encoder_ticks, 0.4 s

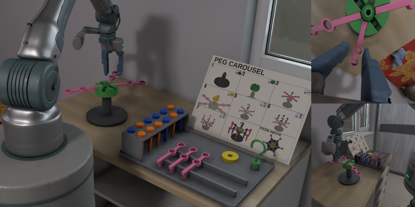R joints -13 49 80 2 45 -5, 683 163 166, 8 5 -100, -29 96 2, 38. Torso joints 243. Base. Camera -744 -704 835, 82 37 -44, 43 -90 3
1896,2607,2964,2075,2561,1993,38,243,0,0,2048

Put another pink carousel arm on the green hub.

1962,2518,3103,2073,2523,1953,38,243,0,0,2048
